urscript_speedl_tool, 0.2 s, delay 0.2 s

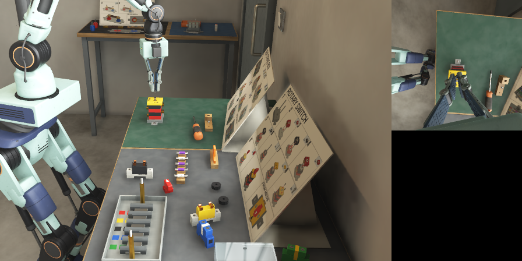R -147 549 1470, 0 100 0, 94 0 34, 8. Base. Camera 681, 1 45 89, 100 -2 0

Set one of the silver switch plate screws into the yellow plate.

speedl(in_tool([-0.009, 0.004, 0.060, 0.00, 0.00, 0.00]), a=5)
rq_move(255)
set_base([0.000, 0.000, 0.00])
